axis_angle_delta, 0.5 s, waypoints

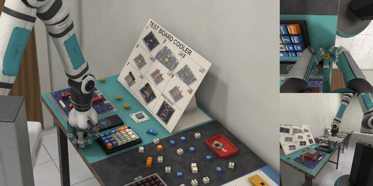R 319 -211 16, 0 0 -100, 36 93 0, 15, tips 0 -15 146, 14 -4 146, 9 12 147, -10 13 146, -15 -5 146. Base. Camera -953 -409 1085, 83 1 -56, 3 -100 4

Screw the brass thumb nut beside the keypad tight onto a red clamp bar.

position: 1.4 0.5 2.5; rotation: -0.01 0.00 1.00 2.5; gripper: 0.0; thumb: 0.0 1.3 -0.7; index: -1.6 0.5 -1.0; middle: -1.1 -1.6 -1.1; ring: 1.1 -1.4 -1.0; little: 1.6 0.5 -1.0
base: 0.0 0.0 0.0
